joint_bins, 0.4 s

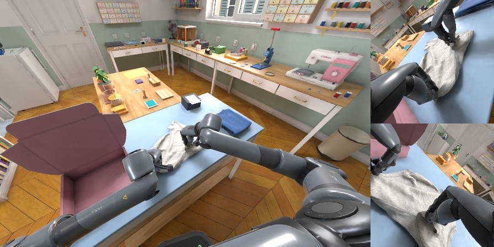R joints 23 56 -40 124 43 -61 25, 525 -133 54, 0 1 -100, 83 56 1, 0, tips 16 38 125, 24 51 125, 6 51 126, -13 48 121. L joints 25 39 -59 133 12 -90 65, 430 29 50, -6 0 -100, -98 19 6, 0, tips 16 -38 124, 24 -51 125, 6 -51 126, -13 -48 121. Torso joints 580. Base. Head -14 43. Camera 131 -21 580, 71 -18 -68, -25 -97 0

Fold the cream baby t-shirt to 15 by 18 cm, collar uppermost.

130 129 129 129 131 126 128 0 128 128 128 128 128 128 128 128 128 128 128 128 128 128 128 128 128 128 128 0 128 128 128 128 128 128 128 128 128 128 128 128 128 128 128 128 128 128
